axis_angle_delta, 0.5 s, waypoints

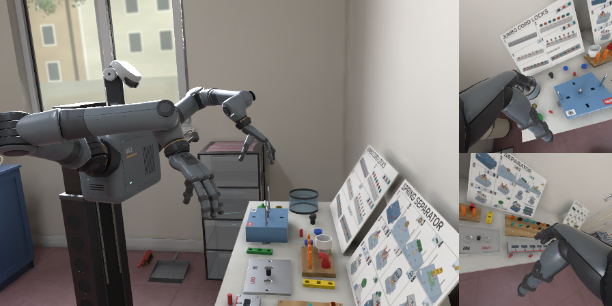R 500 -301 251, -1 0 -100, 90 -44 -1, 96, tips 17 -13 122, 29 106 123, 6 107 125, -18 107 121. L 485 240 237, -7 -18 -98, -92 -36 13, 96, tips 17 13 122, 29 -106 123, 6 -107 125, -18 -107 121. Base. Camera 885 -1090 573, -35 91 -22, 94 35 -5

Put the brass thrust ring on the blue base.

right position: 0.1 0.0 0.1; thumb: 0.0 0.0 0.0; index: 0.0 0.0 0.0; middle: 0.0 0.0 0.0; ring: 0.0 0.0 0.0
left position: 1.3 2.8 1.6; rotation: 0.93 -0.35 0.01 10.9
base: 0.0 0.0 -0.1
